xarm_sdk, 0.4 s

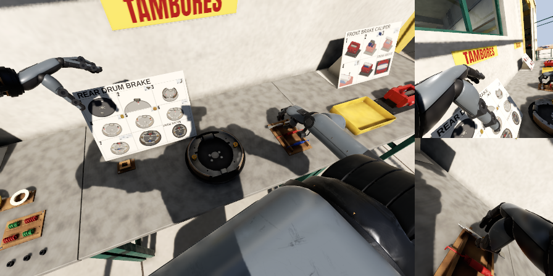R 394 -629 64, 30 -7 -95, 94 -15 31, 26, tips 17 26 124, 25 68 125, 6 68 125, -13 40 67. L 638 36 369, -12 -62 -78, -60 67 -44, 96, tips 17 13 122, 29 -106 123, 6 -107 125, -18 -107 121. Camera 112 -38 683, 51 -31 -81, -52 -85 0
right.set_servo_cartesian([394.2, -629.4, 64.0, 162.0, 1.0, 80.7])
right.set_gripper_position(229)
right.move_thumb(17.0, 25.7, 124.0)
right.move_index(25.5, 68.3, 124.7)
right.move_middle(5.6, 67.9, 124.6)
right.move_ring(-13.1, 40.3, 66.6)
left.set_servo_cartesian([638.4, 36.2, 369.0, -150.6, -26.9, -152.6])
left.set_gripper_position(850)
left.move_thumb(16.9, 12.7, 121.9)
left.move_index(29.1, -106.0, 123.5)
left.move_middle(5.6, -106.9, 124.6)
left.move_ring(-18.0, -107.0, 121.0)

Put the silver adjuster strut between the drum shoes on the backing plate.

right.set_servo_cartesian([407.4, -631.0, 35.4, 162.0, 1.1, 80.6])
right.move_thumb(17.1, 25.8, 124.0)
right.move_index(25.2, 67.9, 124.8)
right.move_middle(5.6, 68.0, 124.7)
right.move_ring(-13.3, 40.1, 66.2)
left.set_servo_cartesian([639.1, 36.0, 368.6, -150.6, -27.0, -152.6])
left.move_thumb(16.8, 12.6, 122.0)
left.move_index(29.1, -105.9, 123.5)
